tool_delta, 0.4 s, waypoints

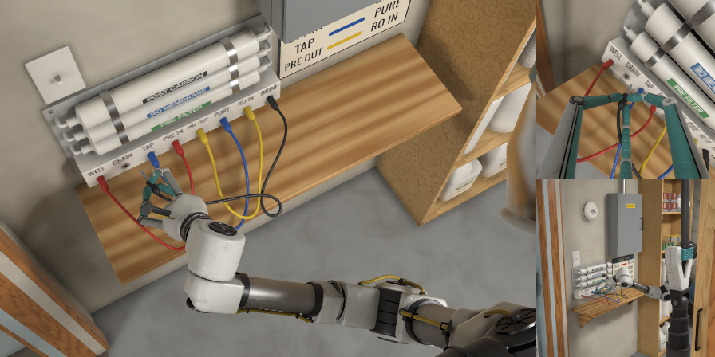R -218 1191 550, -48 59 65, 75 -12 65, 12, tips 0 -13 199, 8 5 198, -12 8 199. Base. Camera 2092, 0 90 43, 100 0 0

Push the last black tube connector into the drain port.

R495471516505502500488t500504498i498499500m504495498
